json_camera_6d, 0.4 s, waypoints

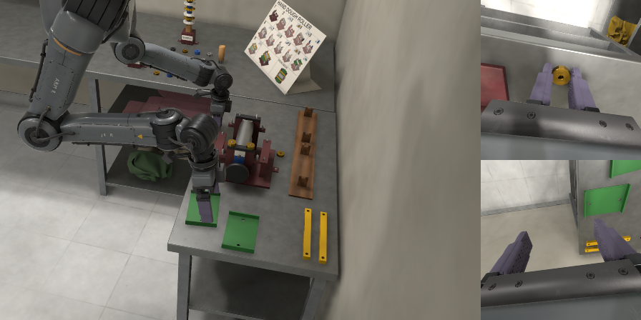R -74 105 1189, 7 79 61, 10 -62 78, 94. L -89 -131 1857, -10 78 62, 15 -61 78, 27. Base. Camera 1084, 10 -77 -62
{"right": {"position": [-0.074, 0.105, 1.189], "rotation": [-0.993, -0.005, 0.121, 0.098, -0.618, 0.780], "gripper": 0.094}, "left": {"position": [-0.089, -0.131, 1.857], "rotation": [-0.984, -0.170, 0.057, 0.150, -0.607, 0.780], "gripper": 0.027}, "base": [0.000, 0.000, 0.000]}

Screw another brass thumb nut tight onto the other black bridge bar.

{"right": {"position": [-0.074, 0.105, 1.189], "rotation": [-0.993, -0.004, 0.121, 0.098, -0.618, 0.780], "gripper": 0.094}, "left": {"position": [-0.062, -0.172, 1.802], "rotation": [-0.968, 0.065, -0.243, -0.228, -0.634, 0.739], "gripper": 0.021}, "base": [0.000, 0.000, 0.000]}
